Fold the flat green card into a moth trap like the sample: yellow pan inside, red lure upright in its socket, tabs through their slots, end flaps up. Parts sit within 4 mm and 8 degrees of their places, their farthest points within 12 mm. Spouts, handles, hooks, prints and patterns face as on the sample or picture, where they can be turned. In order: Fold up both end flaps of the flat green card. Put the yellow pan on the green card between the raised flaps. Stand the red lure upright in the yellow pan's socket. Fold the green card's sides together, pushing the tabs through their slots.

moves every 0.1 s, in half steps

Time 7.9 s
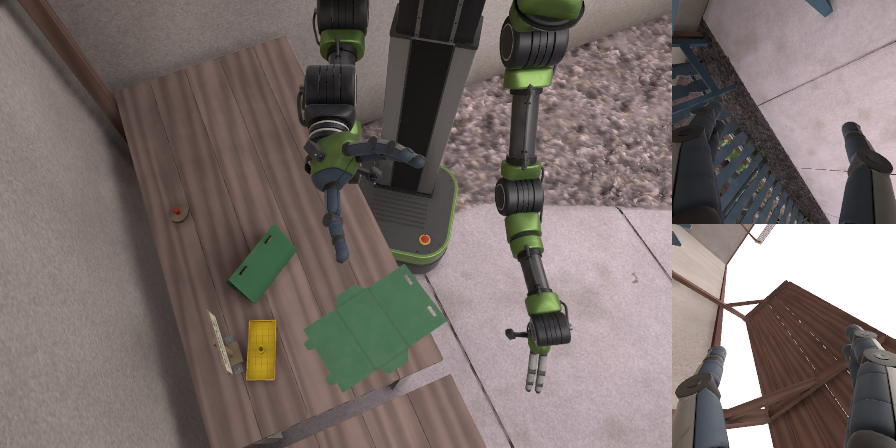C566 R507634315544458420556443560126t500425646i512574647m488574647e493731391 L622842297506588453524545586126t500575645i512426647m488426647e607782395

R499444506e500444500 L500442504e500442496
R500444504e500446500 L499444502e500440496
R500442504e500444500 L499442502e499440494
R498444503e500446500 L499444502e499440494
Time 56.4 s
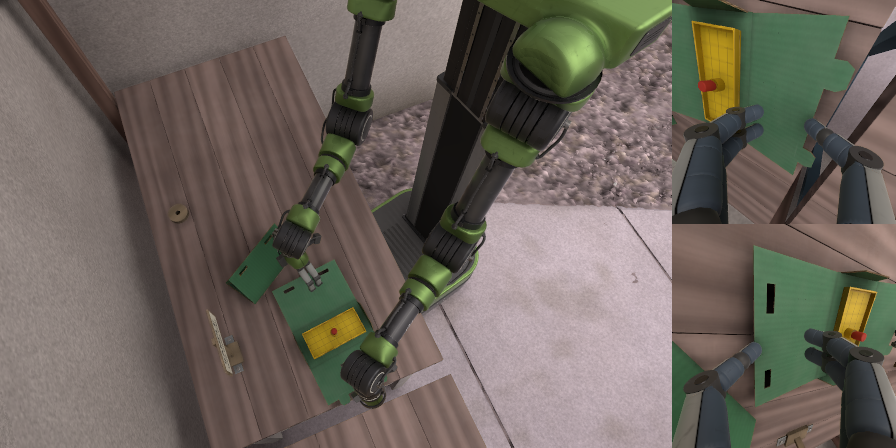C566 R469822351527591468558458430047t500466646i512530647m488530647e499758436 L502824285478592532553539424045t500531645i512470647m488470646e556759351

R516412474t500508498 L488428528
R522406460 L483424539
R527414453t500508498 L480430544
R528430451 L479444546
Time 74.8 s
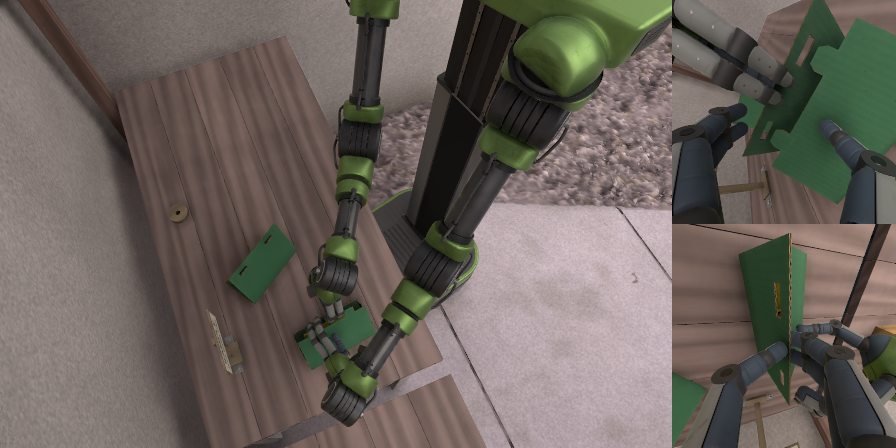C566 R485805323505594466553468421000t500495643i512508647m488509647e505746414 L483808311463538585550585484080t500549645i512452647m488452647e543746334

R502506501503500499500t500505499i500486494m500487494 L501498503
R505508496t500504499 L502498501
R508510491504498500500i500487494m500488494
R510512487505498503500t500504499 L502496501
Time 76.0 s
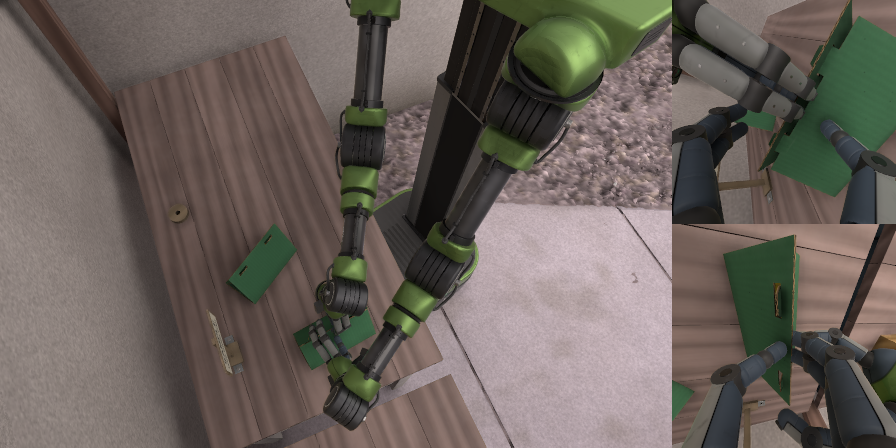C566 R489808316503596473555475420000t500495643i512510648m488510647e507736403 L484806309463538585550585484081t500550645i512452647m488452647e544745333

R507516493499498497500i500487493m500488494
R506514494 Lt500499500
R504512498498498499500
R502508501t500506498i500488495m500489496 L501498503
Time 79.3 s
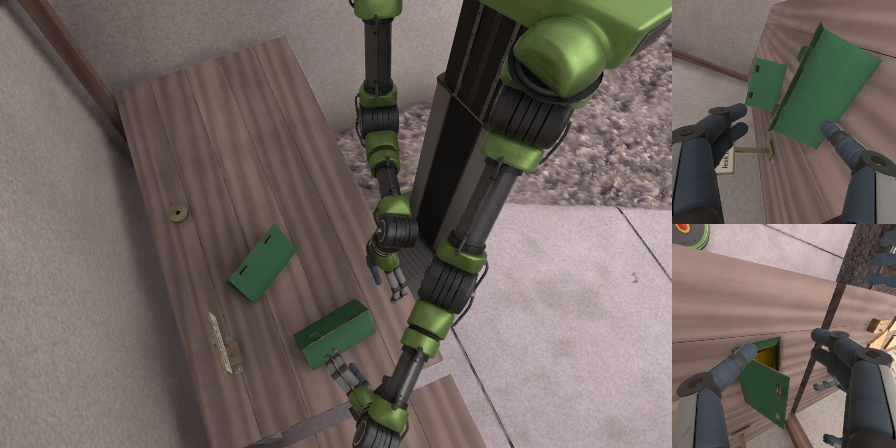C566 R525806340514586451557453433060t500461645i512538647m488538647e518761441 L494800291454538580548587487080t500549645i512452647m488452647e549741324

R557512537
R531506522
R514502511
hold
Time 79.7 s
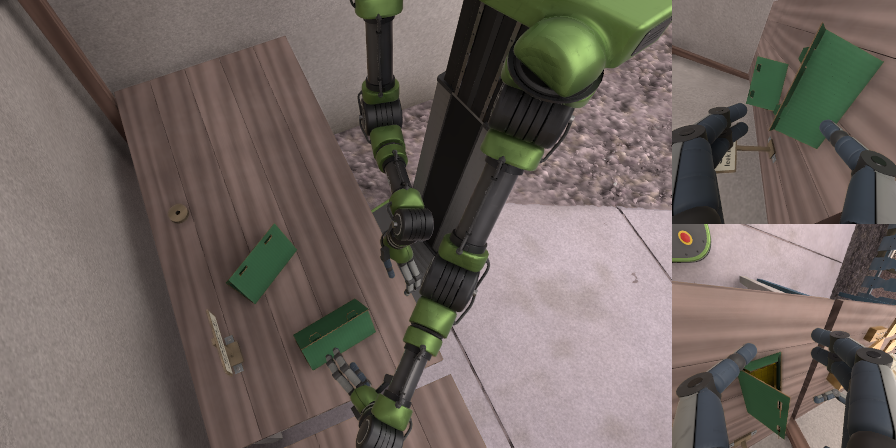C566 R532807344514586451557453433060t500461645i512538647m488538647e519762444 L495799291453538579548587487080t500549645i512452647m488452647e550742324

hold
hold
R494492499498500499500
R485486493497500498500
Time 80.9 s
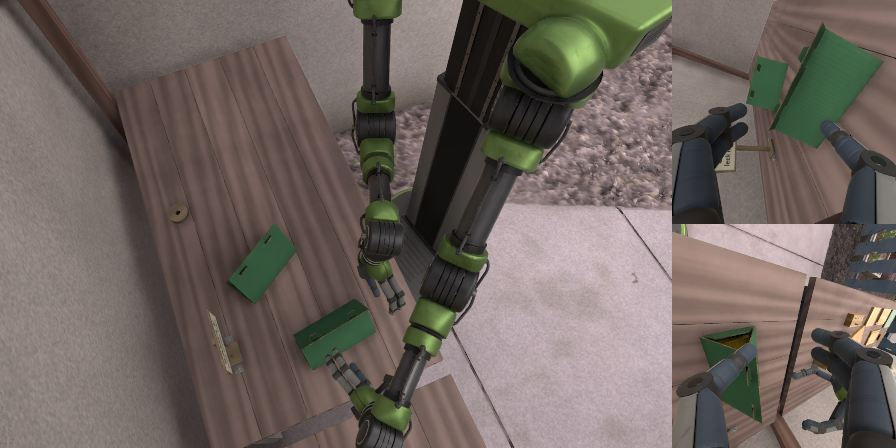C566 R520794327524582448554444437060t500461645i512538647m488538647e515757431 L495799290453538579548587487080t500549645i512452647m488452647e550742324

R492482479
hold
hold
hold
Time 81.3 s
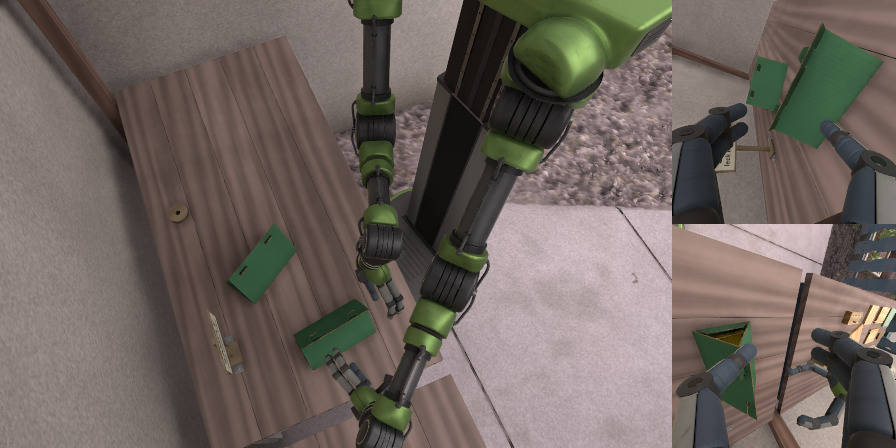C566 R519792325524582448554444437060t500461645i512538647m488538647e515756428 L495799291453538579548587487080t500549645i512452647m488452647e550742325

hold
hold
hold
hold
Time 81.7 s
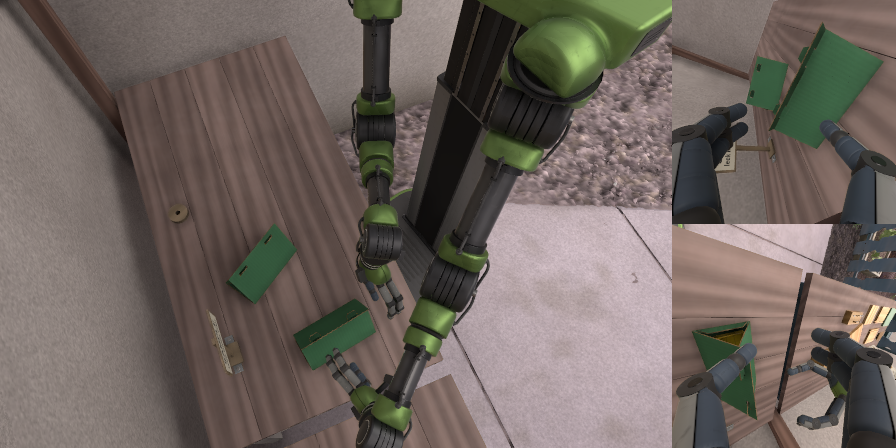C566 R519792325524582448554444437060t500461645i512538647m488538647e515756428 L495799290453538579548587487080t500549645i512452647m488452647e550742324

hold
hold
hold
hold
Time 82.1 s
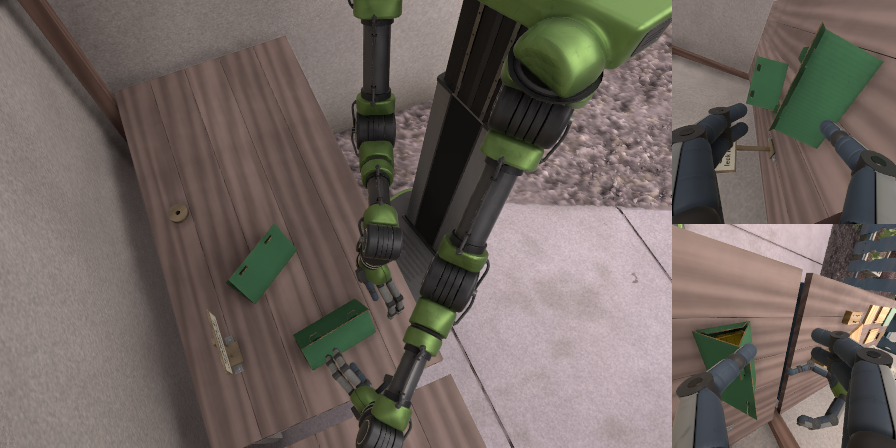C566 R519792325524582448554444437060t500461645i512538647m488538647e515756428 L495799290453538579548587487080t500549645i512452647m488452647e550742324

done
